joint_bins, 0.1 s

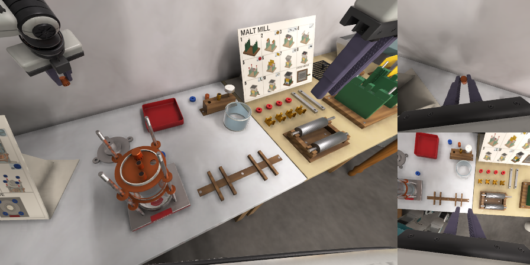R joints 139 60 -112 112 115 -95 34, 403 -279 319, 13 4 -99, 26 -96 0, 24. L joints 113 44 -115 90 66 -81 94, 625 379 229, 45 46 -76, 72 -69 1, 20. Torso joints 379. Base. Head -4 51. Camera 146 -5 522, 63 -4 -78, -7 -100 0

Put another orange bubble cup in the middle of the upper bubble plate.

128 128 128 128 128 128 128 49 133 143 132 146 130 138 102 28 128 128 128 128 128 128
